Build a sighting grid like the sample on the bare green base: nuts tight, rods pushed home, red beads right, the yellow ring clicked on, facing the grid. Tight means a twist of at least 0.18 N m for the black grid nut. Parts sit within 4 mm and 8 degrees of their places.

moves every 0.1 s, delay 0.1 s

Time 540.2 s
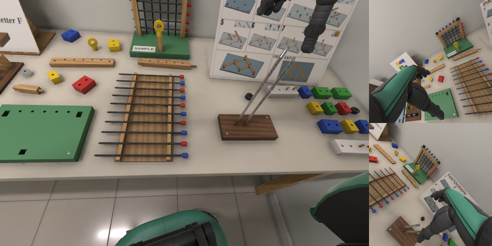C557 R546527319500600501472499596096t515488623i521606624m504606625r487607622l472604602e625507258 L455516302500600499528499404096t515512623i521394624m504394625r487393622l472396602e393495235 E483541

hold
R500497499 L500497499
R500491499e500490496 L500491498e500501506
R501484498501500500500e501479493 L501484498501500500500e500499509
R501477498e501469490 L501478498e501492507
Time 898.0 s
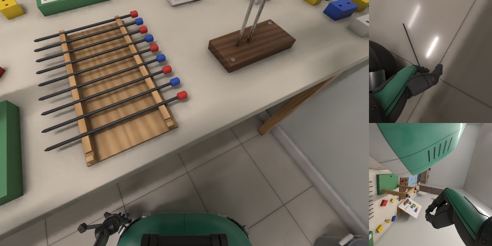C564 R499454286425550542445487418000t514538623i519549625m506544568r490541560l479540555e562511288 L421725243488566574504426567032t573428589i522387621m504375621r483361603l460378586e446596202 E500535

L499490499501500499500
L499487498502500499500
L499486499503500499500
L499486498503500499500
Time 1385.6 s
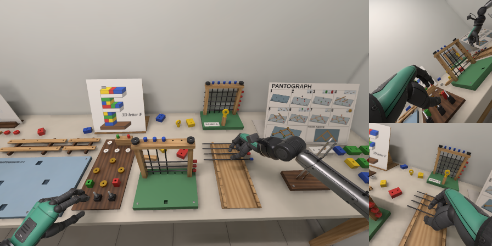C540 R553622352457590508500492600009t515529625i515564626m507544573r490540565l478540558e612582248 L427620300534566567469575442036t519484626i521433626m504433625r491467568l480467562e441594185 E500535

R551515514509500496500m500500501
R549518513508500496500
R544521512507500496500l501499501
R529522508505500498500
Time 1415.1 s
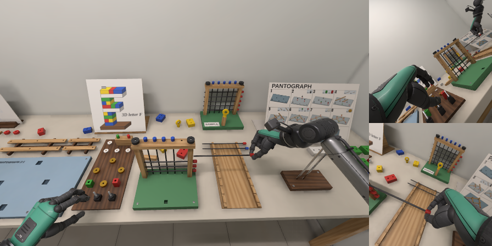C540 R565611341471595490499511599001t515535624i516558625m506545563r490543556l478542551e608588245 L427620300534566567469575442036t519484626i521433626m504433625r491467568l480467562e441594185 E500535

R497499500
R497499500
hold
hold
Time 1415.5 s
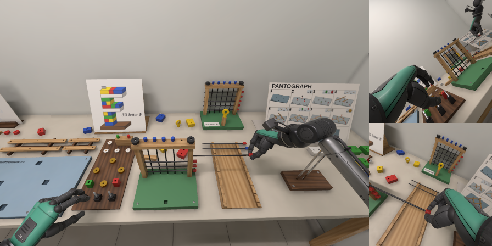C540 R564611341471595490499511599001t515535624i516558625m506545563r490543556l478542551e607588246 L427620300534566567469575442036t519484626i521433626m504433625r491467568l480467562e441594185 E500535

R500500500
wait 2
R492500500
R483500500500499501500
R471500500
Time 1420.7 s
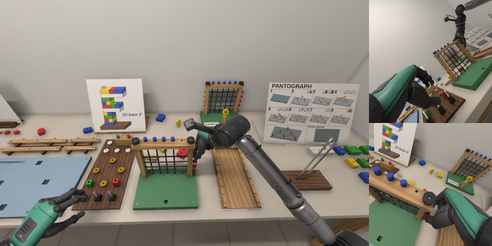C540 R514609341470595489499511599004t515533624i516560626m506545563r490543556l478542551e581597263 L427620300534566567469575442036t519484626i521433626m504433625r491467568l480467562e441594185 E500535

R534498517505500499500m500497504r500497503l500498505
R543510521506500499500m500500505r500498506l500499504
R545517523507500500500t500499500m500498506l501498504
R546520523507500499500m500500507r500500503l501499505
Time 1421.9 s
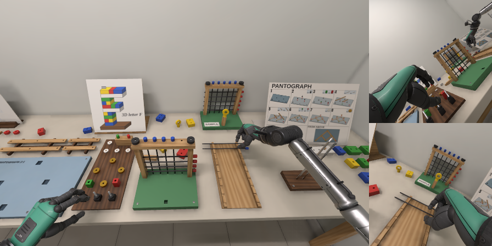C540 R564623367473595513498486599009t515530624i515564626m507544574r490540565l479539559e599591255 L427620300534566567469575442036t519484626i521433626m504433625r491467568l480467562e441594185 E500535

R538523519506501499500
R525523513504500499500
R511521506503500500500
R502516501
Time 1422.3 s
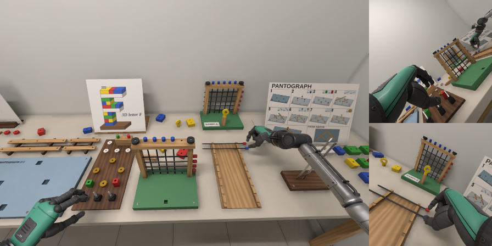C540 R579632375474594521498478598009t515530624i515564626m507544574r490540566l479539559e600589257 L427620300534566567469575442036t519484626i521433626m504433625r491467568l480467562e441594185 E500535

R500509500
R500503500
R500501500
hold
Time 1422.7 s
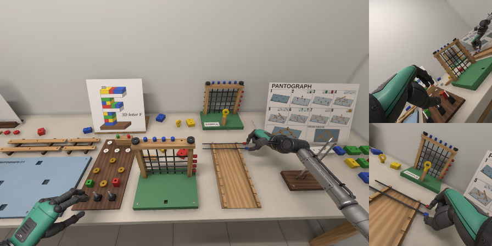C540 R580637375474594522498477597009t515530624i515564626m507544574r490540566l479539559e599590257 L427620300534566567469575442036t519484626i521433626m504433625r491467568l480467562e441594185 E500535

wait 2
R500503500
R500506500499501500500
R500508500
R500508501
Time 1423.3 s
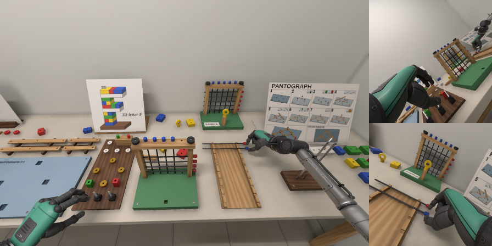C540 R580638375474594522499477597009t515530624i515564626m507544574r490540566l479539559e598591257 L427620300534566567469575442036t519484626i521433626m504433625r491467568l480467562e441594185 E500535

R500508502
R500507502
R500505501
R500503501
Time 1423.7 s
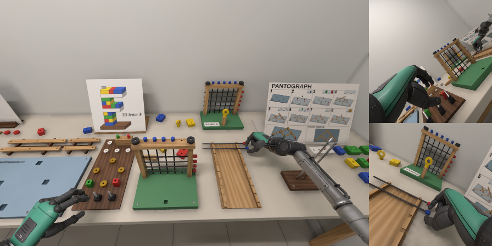C540 R580642376474594521499478597009t515530624i515564626m507544574r490540566l479539559e597591258 L427620300534566567469575442036t519484626i521433626m504433625r491467568l480467562e441594185 E500535

hold
R500501500
hold
hold
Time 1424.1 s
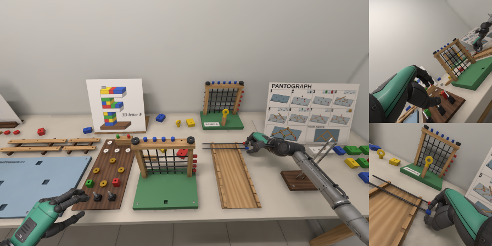C540 R580643376474594522499477597009t515530624i515564626m507544574r490540566l479539559e596591259 L427620300534566567469575442036t519484626i521433626m504433625r491467568l480467562e441594185 E500535

hold
Rt500503500i501496500
Rt500505500i501494500
Ri501493500
Rt500505500i501493500
Rt500501499i500497499
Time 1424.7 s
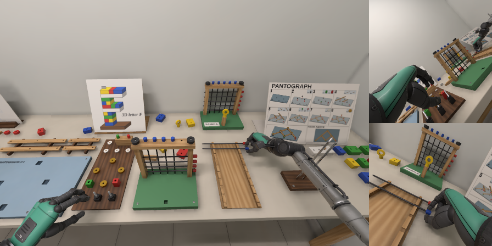C540 R580643376474594522499478597003t515533625i516559626m507544574r490540566l479539559e596591259 L427620300534566567469575442036t519484626i521433626m504433625r491467568l480467562e441594185 E500535

Rt501506498i501494497m500500499r500500499
Rt501510497i502490496m500500497r500500497l500500498
Rt501512497i502489496l501500497
Rm500500497r500500497
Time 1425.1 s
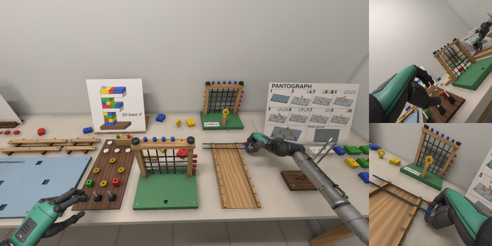C540 R580643376474594521499478597002t515534624i516557625m507544573r490540565l479539559e596591259 L427620300534566567469575442036t519484626i521433626m504433625r491467568l480467562e441594185 E500535

Ri501489496m500500497r500500497l501501497
Rm500500497r500500497
Rm500500497r500500497l500500498
Rm500500497r500500497l500500498
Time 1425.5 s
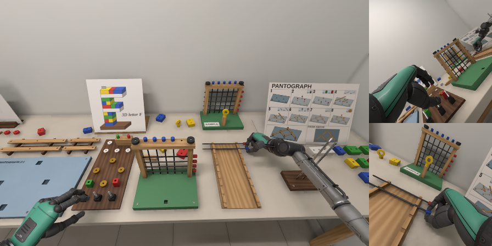C540 R580643376474594522499478597001t515535624i516557625m507544569r490540561l479540555e596591259 L427620300534566567469575442036t519484626i521433626m504433625r491467568l480467562e441594185 E500535

R500499500
R500496500m500500497r500501498l500501498
R500492500
R500488500
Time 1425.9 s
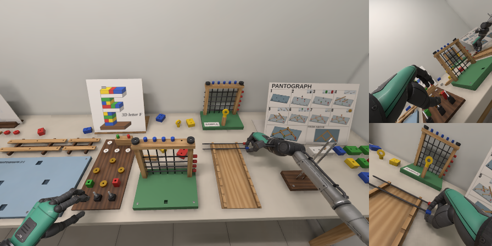C540 R580642376474594522499477597001t515535624i516557625m507544565r491541558l479540553e596591259 L427620300534566567469575442036t519484626i521433626m504433625r491467568l480467562e441594185 E500535

R500486500t501511496m500501498r499501499l500501499
R500486500
R500488500
R500491500r500501499l500501499
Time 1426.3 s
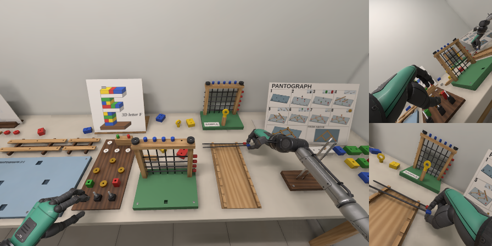C540 R580636376474594522499478597001t515535624i516557625m507545563r490542557l478541552e598590258 L427620300534566567469575442036t519484626i521433626m504433625r491467568l480467562e441594185 E500535

R500493500
R500496500
R500497500
hold
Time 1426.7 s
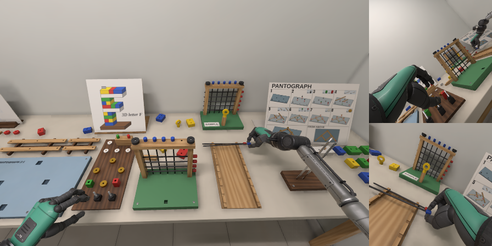C540 R580634376474594521499478597001t515535624i516557625m507545563r490542556l478542551e599590258 L427620300534566567469575442036t519484626i521433626m504433625r491467568l480467562e441594185 E500535

hold
hold
R497485498503497499500
R494470497505495498500
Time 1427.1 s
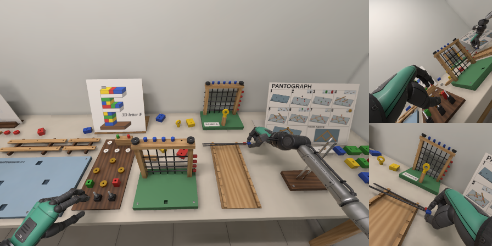C540 R580634376474594522499477597001t515535624i516557625m507545563r490542556l478542551e599590258 L427620300534566567469575442036t519484626i521433626m504433625r491467568l480467562e441594185 E500535

R492455496507493498500
R490449495508492499500
R489445494509491499500
R489444494509490498500
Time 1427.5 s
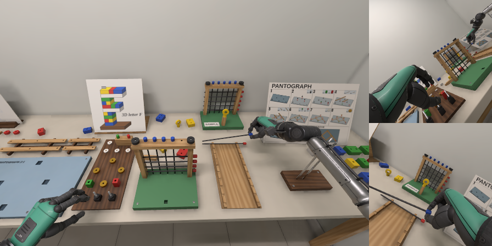C540 R576615374474592529489467594001t515535624i516557625m507545563r490542556l478542551e604587255 L427620300534566567469575442036t519484626i521433626m504433625r491467568l480467562e441594185 E500535

R490444495509490498500
R490444495509491498500
R489444495509491498500
R489444495509491498500
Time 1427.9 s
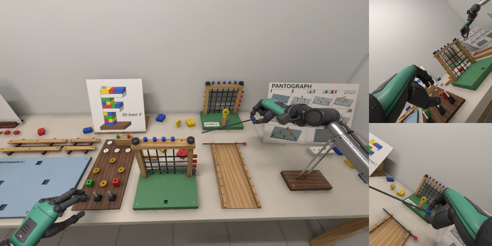C540 R572592372473589537475456586001t515535624i516557625m507545563r490542556l478542551e609582254 L427620300534566567469575442036t519484626i521433626m504433625r491467568l480467562e441594185 E500535

R490444495509491499500
R490445495509490499500
R489444495509490498500
R489444495510490498500
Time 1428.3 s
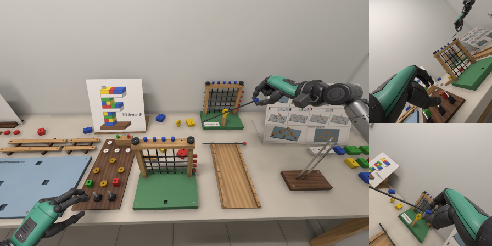C540 R567569370470584545463446576001t515535624i516557625m507545563r490542556l478542551e612577257 L427620300534566567469575442036t519484626i521433626m504433625r491467568l480467562e441594185 E500535

R487445493511489498500
R485448492512488498500
R482455491512487497500
R480462491513487497500
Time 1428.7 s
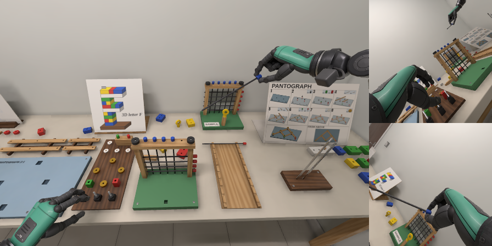C540 R561546368465577553450437560001t515535624i516557625m507545563r490542556l478542551e612572263 L427620300534566567469575442036t519484626i521433626m504433625r491467568l480467562e441594185 E500535

R479470491514486497500
R479476490514486498500t503511497i502490497r500501500
R478483490514486498500
R478487489514486497500
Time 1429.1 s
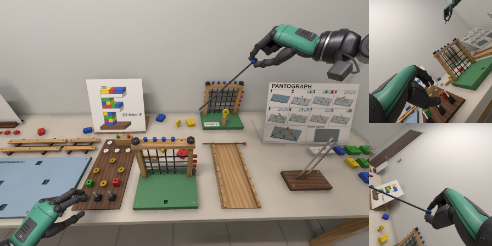C540 R553535364458568559438430536001t515535624i516557625m507545563r490543556l478542551e610571267 L427620300534566567469575442036t519484626i521433626m504433625r491467568l480467562e441594185 E500535

R477492489514486497500
R477495489514486497500
R477498490514486497500
R477499490514486497500
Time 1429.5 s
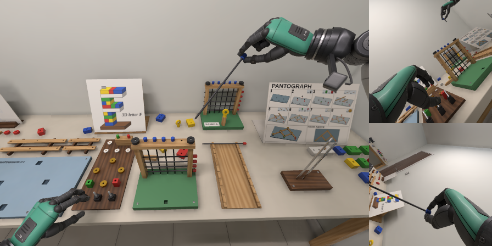C540 R543531360449558563430429508001t516535624i517557626m507545563r490543556l478542551e605574270 L427620300534566567469575442036t519484626i521433626m504433625r491467568l480467562e441594185 E500535

R477500490514485497500
R478501489514485497500
R478501490513486497500
R478501490513486497500
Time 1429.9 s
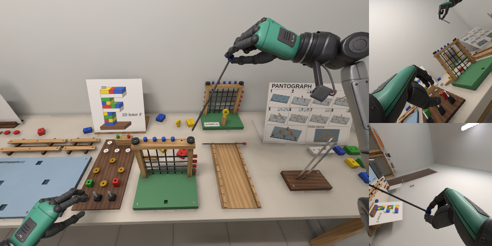C540 R533531355438548562428434480001t516535624i517557626m507545563r490543556l478542551e598578274 L427620300534566567469575442036t519484626i521433626m504433625r491467568l480467562e441594185 E500535

R479501491514486497500
R480501491514486497500
R480500491514486497500
R480501492514486497500
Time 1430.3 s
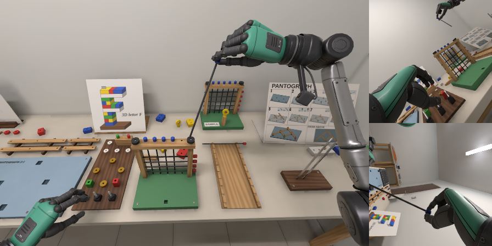C540 R524531351428539558432444454001t516535624i517557626m507545563r490543556l478542551e592579277 L427620300534566567469575442036t519484626i521433626m504433625r491467568l480467562e441594185 E500535

R481501492514486497500
R482501493513486496500
R483500493513486496500
R483500493514486497500
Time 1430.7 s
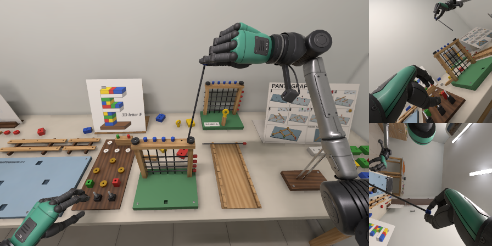C540 R516531348419533550441458431001t516535624i517557626m507545563r490543556l478542551e586577282 L427620300534566567469575442036t519484626i521433626m504433625r491467568l480467562e441594185 E500535

R484500493514486497500
R484500494514486497500
R484500494514486497500
R484500494513487497500
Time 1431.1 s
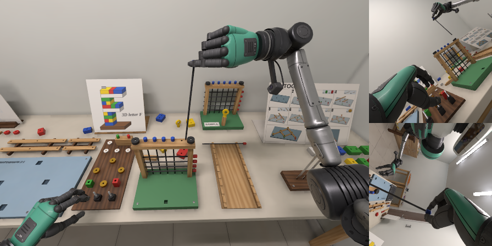C540 R509531345412527539455476414001t516535624i517557626m507545563r490543556l478542551e580574288 L427620300534566567469575442036t519484626i521433626m504433625r491467568l480467562e441594185 E500535

R485502494513487496500e491486511
R487504495512488496500
R491509497509491498500
R494512498505495499500
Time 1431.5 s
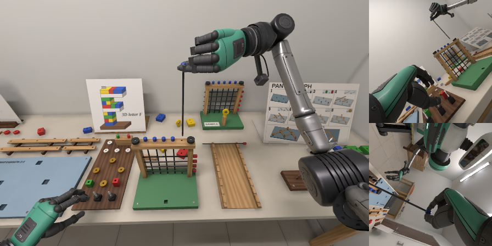C540 R503532342407525527471494405001t516535624i517557626m507545563r490543556l478542551e576568292 L427620300534566567469575442036t519484626i521433626m504433625r491467568l480467562e441594185 E500535

R497511499503497499500
R499507499
R499504499
hold
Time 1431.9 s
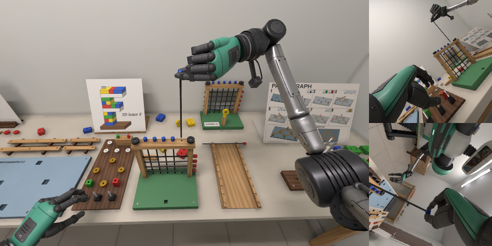C540 R502536342406525524474498403001t516535624i517557626m507545563r490543556l478542551e574569292 L427620300534566567469575442036t519484626i521433626m504433625r491467568l480467562e441594185 E500535

hold
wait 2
R501502500
R501504501
R502505501
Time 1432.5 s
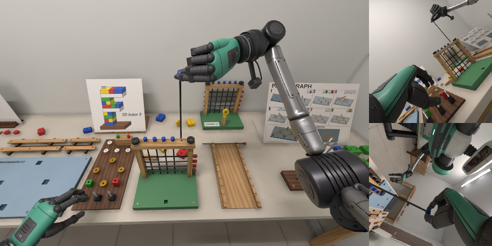C540 R502537342406525525474498403001t516535624i517557626m507545563r490543556l478542551e574569292 L427620300534566567469575442036t519484626i521433626m504433625r491467568l480467562e441594185 E500535

R501504500
R501504500
R500504500
R500503500
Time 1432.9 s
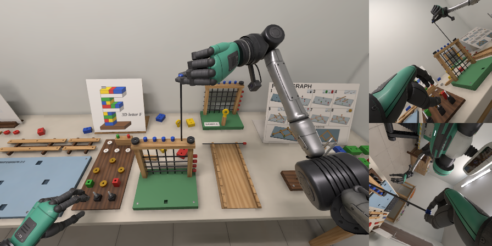C540 R502539342406525525474498403001t516535624i517557626m507545563r490543556l478542551e575570291 L427620300534566567469575442036t519484626i521433626m504433625r491467568l480467562e441594185 E500535

R500502500
hold
hold
hold
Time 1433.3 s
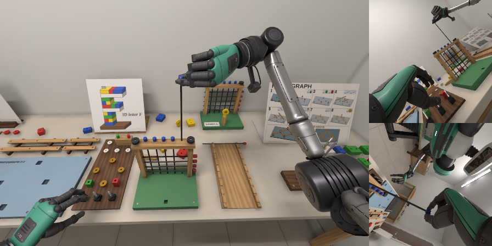C540 R502540342406525525474498403001t516535624i517557626m507545563r490543556l478542551e575571291 L427620300534566567469575442036t519484626i521433626m504433625r491467568l480467562e441594185 E500535

R500509499501500500500
R500519498502500500500
R499532497
R499540498501500499500
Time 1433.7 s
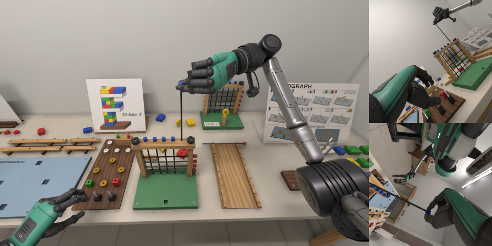C540 R502545341406525525474500403001t516535624i517557626m507545563r490543556l478542551e575573289 L427620300534566567469575442036t519484626i521433626m504433625r491467568l480467562e441594185 E500535

R500548499
R500551499e504518484
R500552500e504516485
R500549500
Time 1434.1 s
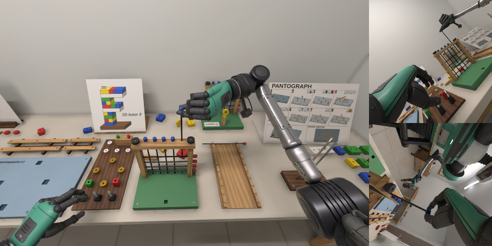C540 R502565341407525525474501403001t516535624i517557626m507545563r490543556l478542551e576581283 L427620300534566567469575442036t519484626i521433626m504433625r491467568l480467562e441595185 E500535

R500542500500500500500
R500533500
R500522500
R500512500
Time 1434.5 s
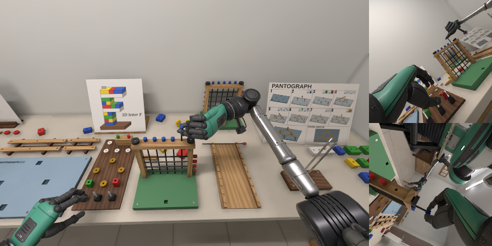C540 R502581341406525525474501403001t516535624i517557626m507545563r490543556l478542551e576586279 L427620300534566567469575442036t519484626i521433626m504433625r491467568l480467562e441594185 E500535

R500506500
hold
hold
R500500500
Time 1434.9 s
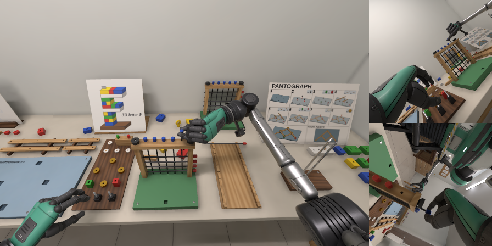C540 R502584341407525525474501403001t516535624i517557626m507545563r490543556l478542551e576587278 L427620300534566567469575442036t519484626i521433626m504433625r491467568l480467562e441594185 E500535

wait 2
R500502500
R500504500
R500506500499500501500
R500506500
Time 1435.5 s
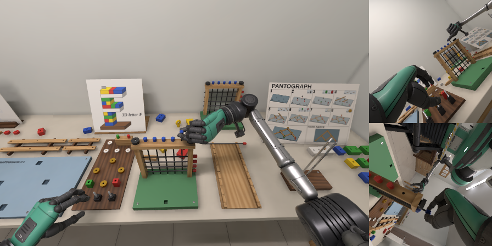C540 R502585341407525525474501403001t516535624i517557626m507545563r490543556l478542551e576587278 L427620300534566567469575442036t519484626i521433626m504433625r491467568l480467562e441594185 E500535

R500506500
R500505500
R500504500
R500504500
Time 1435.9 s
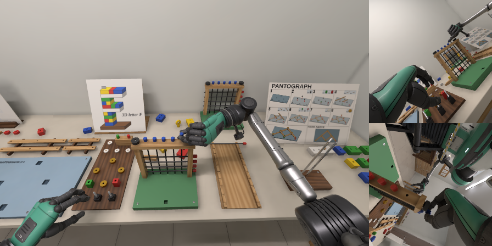C540 R502587341406525525474500403001t516535624i517557626m507545563r490543556l478542551e576588277 L427620300534566567469575442036t519484626i521433626m504433625r491467568l480467562e441594185 E500535

R500503500
R500502500
R500501500
hold
